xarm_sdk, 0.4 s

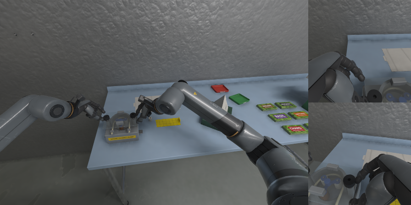R 549 -53 983, 4 56 -83, 98 -19 -8, 18, tips 16 23 124, 26 70 125, 6 44 75, -13 40 66. L 607 118 983, 0 -57 -82, -99 -13 9, 17, tips 14 -23 123, 26 -70 125, 6 -44 75, -13 -40 67. Base. Head -14 39. Camera 133 -22 1406, 75 -19 -63, -25 -97 0
right.set_servo_cartesian([549.3, -52.9, 983.3, -174.6, -33.5, 76.0])
right.set_gripper_position(156)
right.move_thumb(16.5, 22.7, 123.6)
right.move_index(25.6, 69.7, 124.9)
right.move_middle(5.6, 44.0, 74.6)
right.move_ring(-13.1, 40.5, 66.5)
left.set_servo_cartesian([606.8, 118.2, 982.8, 173.9, -34.2, -79.1])
left.set_gripper_position(149)
left.move_thumb(14.4, -23.3, 123.4)
left.move_index(25.6, -69.5, 125.0)
left.move_middle(5.6, -43.7, 74.8)
left.move_ring(-13.1, -39.9, 66.6)
base.move(0.0, 0.0, 0.0)
head.move(-14.2, 39.1)

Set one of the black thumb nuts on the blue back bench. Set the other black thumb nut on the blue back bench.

right.set_servo_cartesian([566.4, -29.4, 983.8, -174.6, -33.8, 75.5])
right.set_gripper_position(152)
right.move_index(25.0, 67.8, 124.4)
right.move_middle(5.6, 44.0, 74.2)
right.move_ring(-13.2, 40.5, 65.9)
left.set_servo_cartesian([587.1, 77.8, 982.7, 173.9, -34.2, -78.6])
left.set_gripper_position(152)
left.move_thumb(19.3, -22.4, 123.7)
left.move_index(25.6, -69.2, 125.2)
left.move_middle(5.6, -43.6, 74.8)
left.move_ring(-13.2, -39.8, 66.7)
base.move(-0.1, 0.0, 0.5)
head.move(-14.1, 39.0)
